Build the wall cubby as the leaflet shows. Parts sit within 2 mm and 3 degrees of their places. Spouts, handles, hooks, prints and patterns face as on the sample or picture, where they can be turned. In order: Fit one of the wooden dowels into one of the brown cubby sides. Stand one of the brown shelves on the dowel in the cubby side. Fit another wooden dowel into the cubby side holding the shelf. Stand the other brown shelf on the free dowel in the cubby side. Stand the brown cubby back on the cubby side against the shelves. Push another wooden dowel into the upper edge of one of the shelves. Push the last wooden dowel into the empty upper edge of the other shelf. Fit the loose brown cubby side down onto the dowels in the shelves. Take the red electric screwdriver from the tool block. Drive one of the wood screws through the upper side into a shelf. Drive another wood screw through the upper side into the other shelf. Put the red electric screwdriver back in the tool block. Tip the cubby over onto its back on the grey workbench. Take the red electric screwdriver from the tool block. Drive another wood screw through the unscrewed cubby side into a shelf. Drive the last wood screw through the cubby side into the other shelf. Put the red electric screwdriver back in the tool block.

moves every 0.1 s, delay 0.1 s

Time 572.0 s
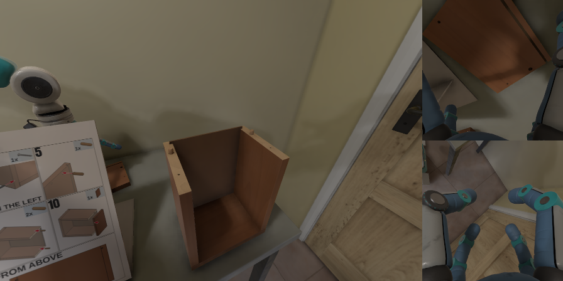C531 R598510286466582547581500558051t500468623i532500623m500532623r468500623e632436197 L409571336500600500437500577126t500582618i598500607m500418618r402500607e370477289 E514531

hold
hold
hold
L499511499499502500500
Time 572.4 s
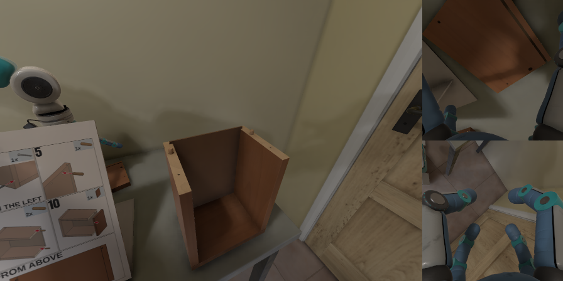C531 R598510286466582547581500558051t500468623i532500623m500532623r468500623e632436197 L409571336500600500437500577126t500583618i598500606m500418618r400500605e370477289 E514531

L499523499499504500500
L500528499500504500500r501500500
L499526500500503500500
L499522499r502500501
